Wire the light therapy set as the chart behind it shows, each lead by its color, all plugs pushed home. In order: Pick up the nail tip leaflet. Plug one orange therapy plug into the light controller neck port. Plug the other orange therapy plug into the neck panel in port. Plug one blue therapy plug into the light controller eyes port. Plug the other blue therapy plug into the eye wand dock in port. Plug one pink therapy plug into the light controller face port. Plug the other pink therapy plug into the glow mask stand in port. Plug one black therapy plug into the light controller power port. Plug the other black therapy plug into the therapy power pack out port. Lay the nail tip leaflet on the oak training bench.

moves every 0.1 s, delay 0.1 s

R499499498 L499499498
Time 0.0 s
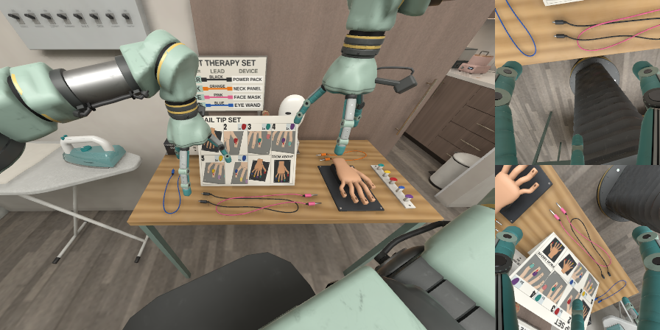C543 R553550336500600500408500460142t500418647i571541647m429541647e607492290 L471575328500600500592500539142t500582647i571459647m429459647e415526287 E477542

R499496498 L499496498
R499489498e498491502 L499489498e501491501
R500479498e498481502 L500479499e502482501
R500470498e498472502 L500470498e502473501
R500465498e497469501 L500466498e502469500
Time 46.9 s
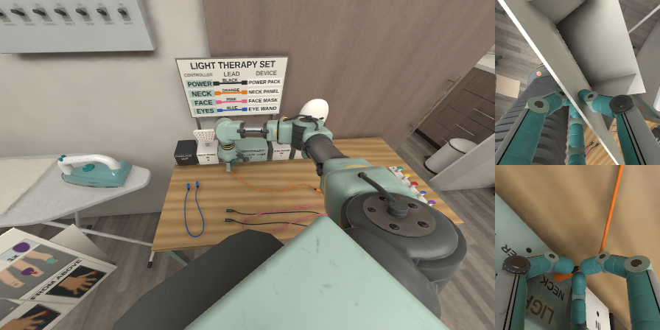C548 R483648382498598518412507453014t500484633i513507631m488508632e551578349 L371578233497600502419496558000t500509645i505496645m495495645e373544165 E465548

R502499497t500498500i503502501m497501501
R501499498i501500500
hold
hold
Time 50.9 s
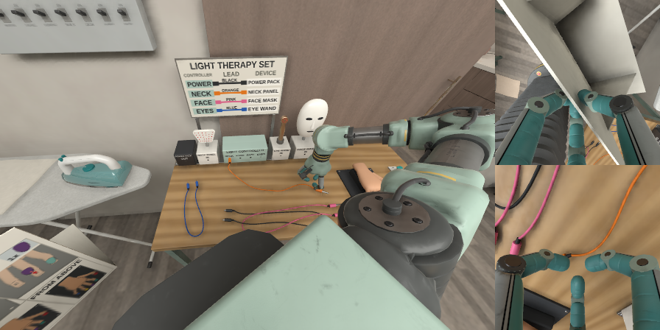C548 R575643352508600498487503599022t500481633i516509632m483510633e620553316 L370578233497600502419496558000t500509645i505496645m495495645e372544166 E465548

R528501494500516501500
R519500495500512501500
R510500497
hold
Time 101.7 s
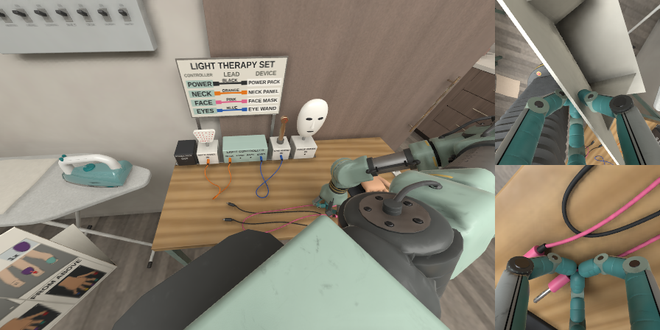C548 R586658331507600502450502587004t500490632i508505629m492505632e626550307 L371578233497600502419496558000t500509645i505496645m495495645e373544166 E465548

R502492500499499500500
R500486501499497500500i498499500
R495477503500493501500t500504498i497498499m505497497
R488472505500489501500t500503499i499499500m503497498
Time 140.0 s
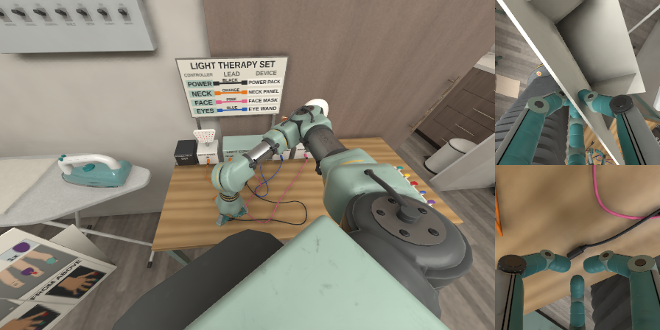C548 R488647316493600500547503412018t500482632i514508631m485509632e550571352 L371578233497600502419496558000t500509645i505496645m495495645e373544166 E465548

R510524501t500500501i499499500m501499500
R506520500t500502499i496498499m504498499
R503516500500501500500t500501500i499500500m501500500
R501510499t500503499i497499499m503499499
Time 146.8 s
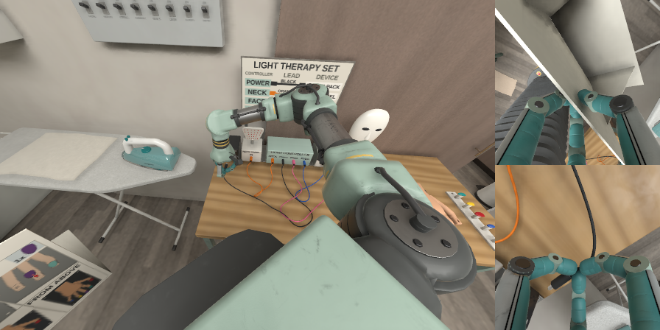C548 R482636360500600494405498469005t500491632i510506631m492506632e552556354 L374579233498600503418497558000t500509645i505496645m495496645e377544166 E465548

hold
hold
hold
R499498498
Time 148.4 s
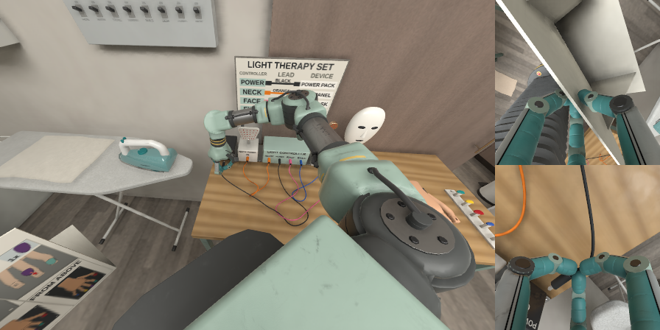C548 R476641368500600493405498469005t500491632i510506631m492506632e541561353 L371578233497600502419496558000t500509645i505496645m495496645e373544165 E465548

R501517526i498499499
R503513521t500503498
R504509517t500502499i499500500
R503505512
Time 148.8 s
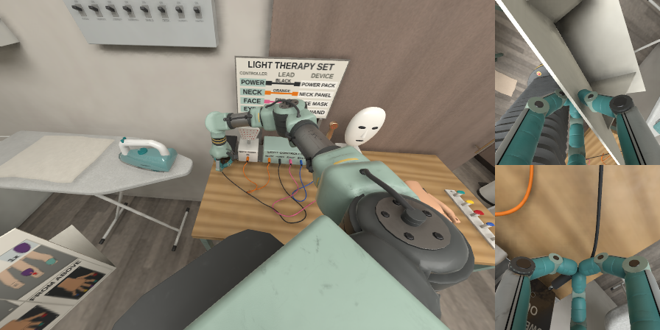C548 R475648377500600493405498469003t500491632i509505630m493506632e536566352 L371578233497600502419496558000t500509645i505496645m495496645e373544165 E465548

R502502507
R501500503t500503499
hold
hold
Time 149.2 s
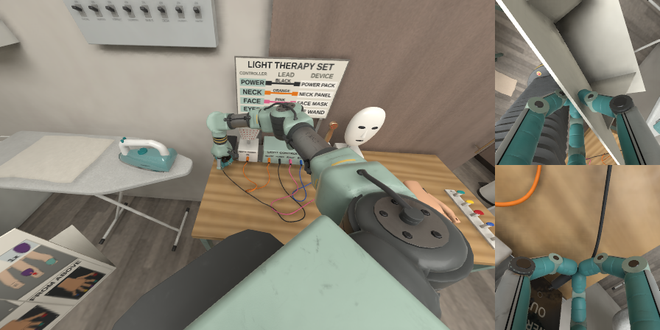C548 R475650381500600493405497469003t500491632i509505630m493506632e534568351 L371578233497600502419496558000t500509645i505496645m495496645e373544165 E465548

R502498500
hold
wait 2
R503497501500501500500
R504495503499502500500
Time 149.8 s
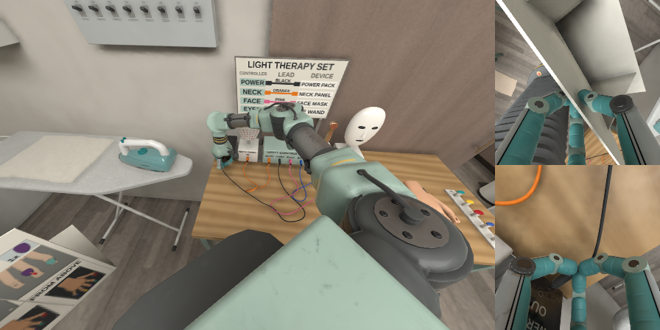C548 R475650381500600493405498469003t500491633i509505630m493506633e534568351 L371578233497600502419496558000t500509645i505496645m495496645e373544165 E465548

R505493504
R504493504499502500500
R503496504
R501499505500501500500
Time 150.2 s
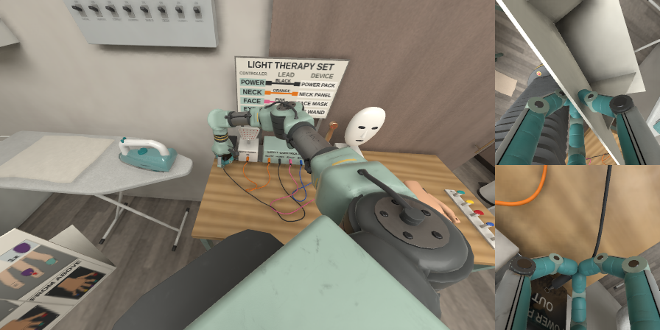C548 R476648382500600492404497471003t500491633i509505630m493506633e535567352 L371578233497600502419496558000t500509645i505496645m495496645e373544165 E465548

R500502505
R499503505
R499504504
R499503504501500500500
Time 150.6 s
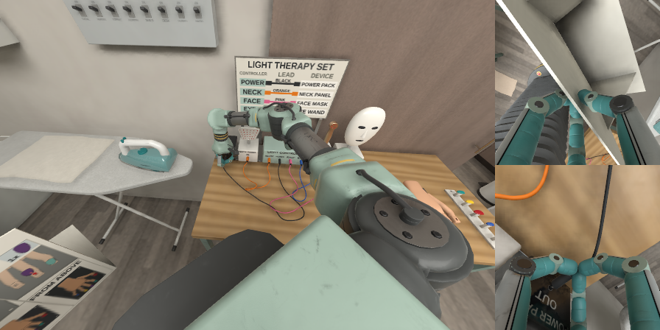C548 R476649384500600492404497472003t500491633i509505630m493507633e533568351 L371578233497600502419496558000t500509645i505496645m495496645e373544165 E465548

R501500505505499500500
R504496506510499500500 L502497500
R506495507515498499500t500503498i499499500m504495497
R506495507517498499500
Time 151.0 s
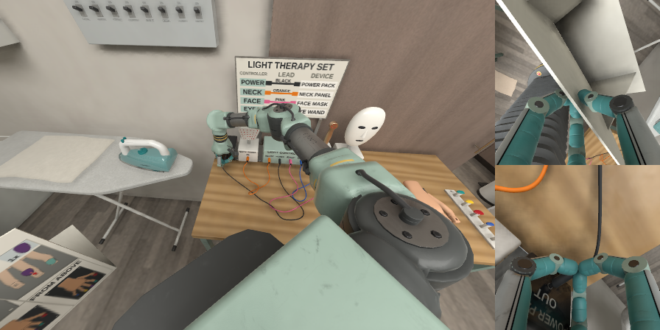C548 R476649386500600498404499471003t500492633i509505630m493508633e533568351 L371578233497600502419496558000t500509645i505496645m495496645e373544165 E465548

R505496508516498498500t500504498i498499499
R505497509513498499500m503494497
R504497510m503493496
R504497511t500504497i497498499m504493496
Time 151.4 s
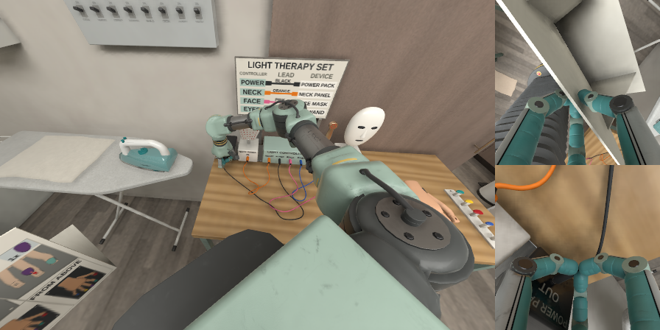C548 R476649387502599515405506468003t500492633i509506631m494508633e536566353 L371578233497600503419496558000t500509645i505496645m495496645e373544166 E465548

R504496512502500500500
R504496512
hold
R504496512
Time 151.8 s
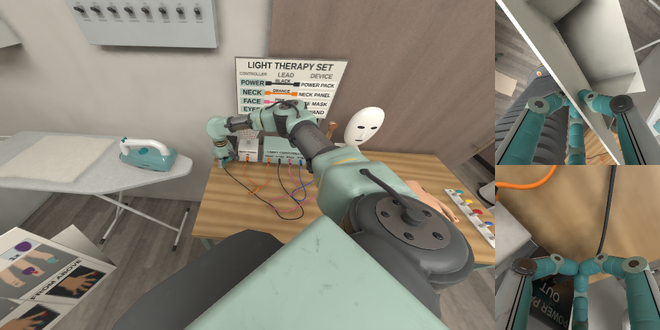C548 R476649388501599516405507468003t500492633i509506631m495508633e537566353 L371578234497600503419496558000t500509645i505496645m495496645e373544167 E465548

hold
hold
hold
R503497504
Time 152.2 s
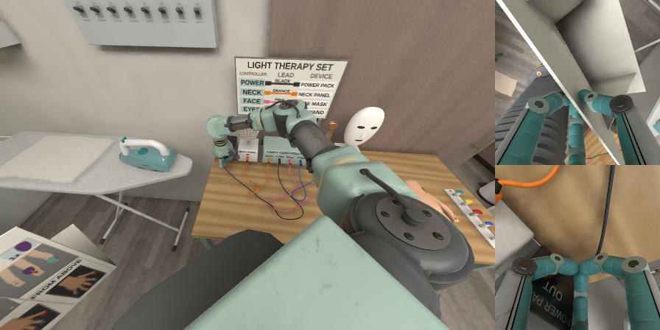C548 R476649389501599516405507468002t500492633i509505631m495508633e537566353 L371578234497600502419496558000t500509645i505496645m495496645e373544167 E465548

R503497499m504494496
R502497498t500500498i500499500m501496498
R502498497t500494499i504502501m495500499
R502498497t500490500i507504502m490502499
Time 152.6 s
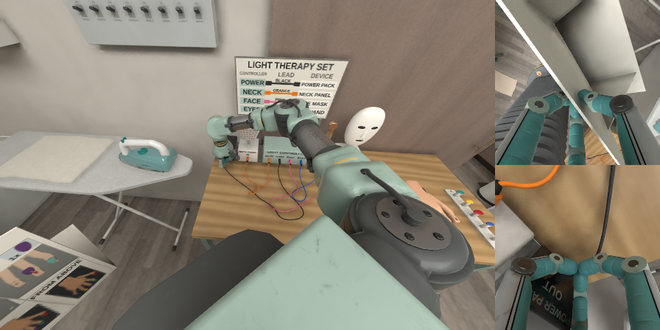C548 R477649387501599517405507468003t500491633i509505630m494508633e538566352 L371578233497600502419497558000t500509645i505496645m495496645e373544166 E465548

R502498496t500490501i508505503m489503500e497497500
Rt500494500i508505503m490501500
R501498496i506504502m496500500
Rm499500500
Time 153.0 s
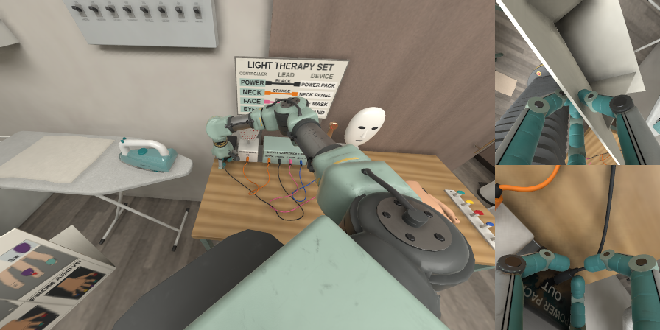C548 R477649386502598517405507468022t500481633i517509632m483510632e538565352 L371578233497600502419496558000t500509645i505496645m495496645e373544165 E465548

hold
Ri500501501
hold
Rm501500500
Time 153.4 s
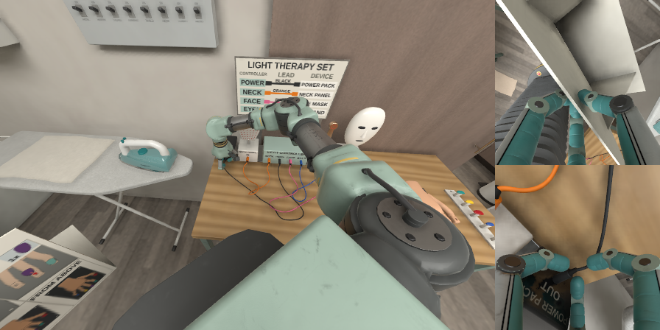C548 R477649386502598517405507468024t500481633i518511633m483510632e538564352 L371578233497600502419496558000t500509645i505496645m495496645e373544165 E465548

Ri499500500
R501496499
R501491497
R501484494500501500500i499499499
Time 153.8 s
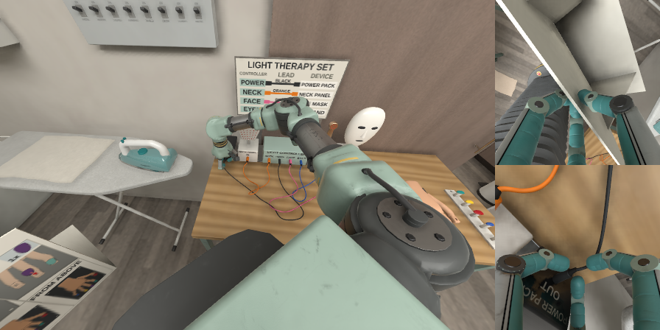C548 R477648386502598517405507468023t500481633i518510633m484510632e538564352 L371578233497600502419496558000t500509645i505496645m495496645e373544165 E465548

R501477489500502500500
R501474480499505500500
R502473472499509501500t500496500i504502500m496502501
R508476466498514501500t500487500i511506500m489506500
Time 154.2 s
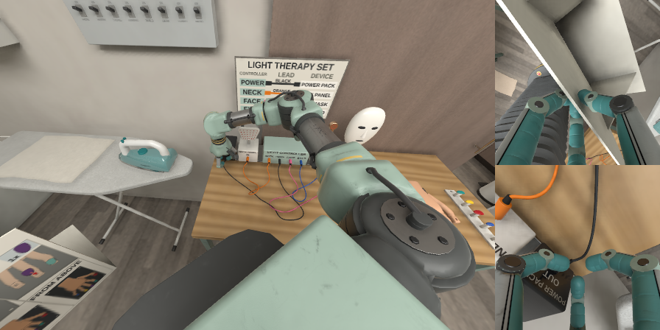C548 R476641381502599517404507471023t500480633i517510632m484510632e539560353 L371578233497600502419496558000t500509645i505496645m495496645e373544165 E465548

R516480466498518501500t500485505i518510510m482510510
R524485467497520501500t500478513i521512514m479512514
R530489469496521500500t500475513i524514512m476514512
R533490471496522501500t500471508i524514505m476514505
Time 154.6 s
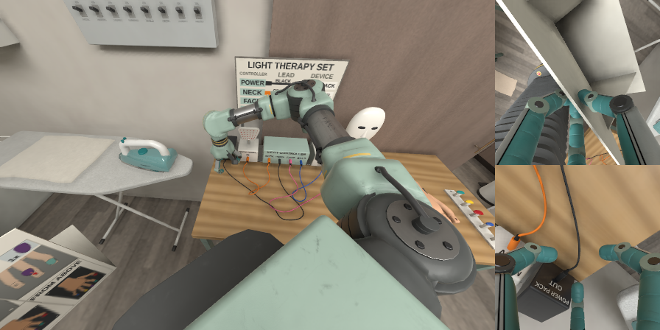C548 R481635370504599514400505491067t500460642i537521644m463521644e545554354 L371578233497600502419496558000t500509645i505496645m495496645e373544165 E465548

R534491472497522501500t500472502i524514501m476514501
R535491472497522501500t500475500i522513500m478513500
R534491471497522501500i515509500m484509500
R535491471497522502500t500492500i508505499
